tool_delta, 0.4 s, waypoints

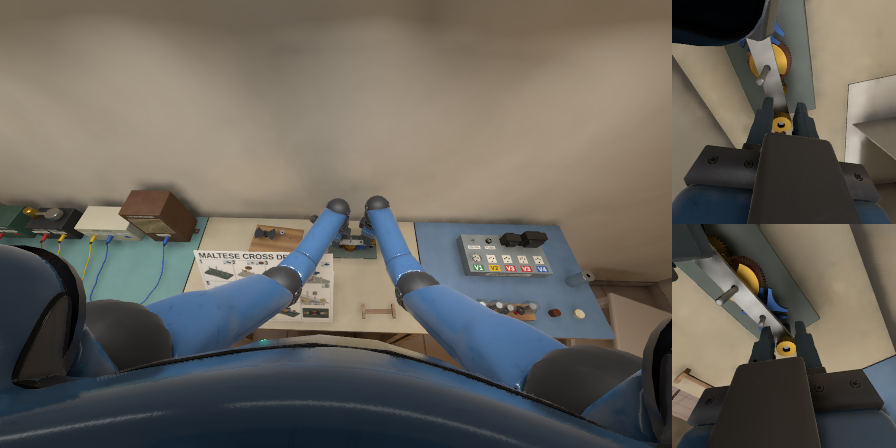R 133 874 452, 0 100 0, 48 0 88, 28. L 7 874 441, 0 100 0, -43 0 -90, 28. Base. Camera 941, 0 86 51, 100 0 0

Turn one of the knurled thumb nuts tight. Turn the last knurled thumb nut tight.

R470501499500500500500 L469501500500500500500 B500500500
